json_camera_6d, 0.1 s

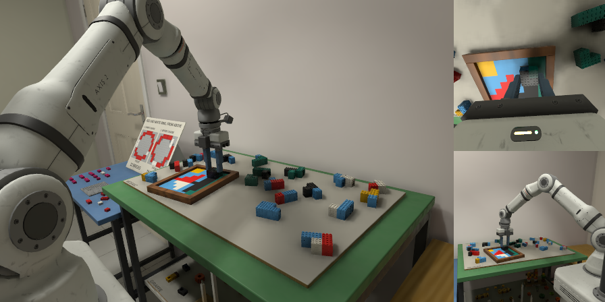R -42 53 948, 8 96 27, 79 11 -61, 37. Base. Camera 363, -8 -96 -27
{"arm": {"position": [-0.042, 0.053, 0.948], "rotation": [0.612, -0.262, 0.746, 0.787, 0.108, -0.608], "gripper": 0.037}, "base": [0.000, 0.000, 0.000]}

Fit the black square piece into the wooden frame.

{"arm": {"position": [-0.042, 0.055, 0.949], "rotation": [0.612, -0.262, 0.746, 0.787, 0.108, -0.608], "gripper": 0.052}, "base": [0.000, 0.000, 0.000]}
